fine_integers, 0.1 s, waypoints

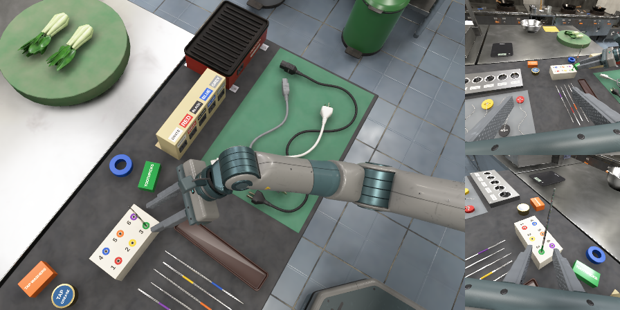R 784 55 116, 50 55 -67, 74 -68 -1, 45. L 514 382 279, 77 -26 -59, -17 -96 21, 128. Camera 541 146 974, 19 -34 -92, -85 -53 2
78420,5479,11573,-23858,-10422,-10527,4479,51384,38206,27914,25868,-877,12633,12800

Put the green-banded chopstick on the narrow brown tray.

79872,7052,9573,-23869,-10559,-10659,4479,51392,38126,27957,25865,-892,12649,12800
